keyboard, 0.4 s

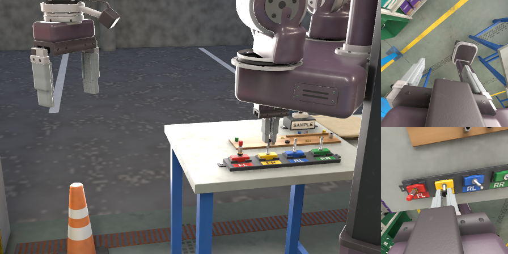R 246 481 1294, 0 100 1, 97 0 25, 14. L -208 205 768, 0 100 0, 53 0 85, 94. Base. Camera 562, 0 33 94, 100 -1 0

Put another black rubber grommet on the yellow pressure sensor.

R> f32 x2
